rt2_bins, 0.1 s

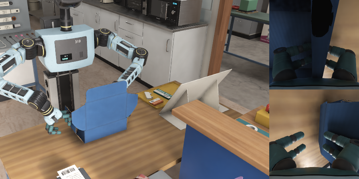R 464 -207 74, 1 50 -87, 1 87 50, 44, tips 19 -30 114, 19 30 114, -19 30 114, -19 -30 114. L 469 109 0, 1 1 -100, 1 100 1, 7, tips 19 13 109, 19 -10 109, -19 -11 108, -19 13 108. Base. Camera 1599 -583 890, -73 51 -45, 56 83 3

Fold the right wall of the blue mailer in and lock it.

0 128 136 129 128 128 128 155 128 128 128 128 128 128 128 128 128 128 128 128 128 128 128 128 128 128 242 128 128 128 128 128 128 128 128 128 128 128 128 128 128 128
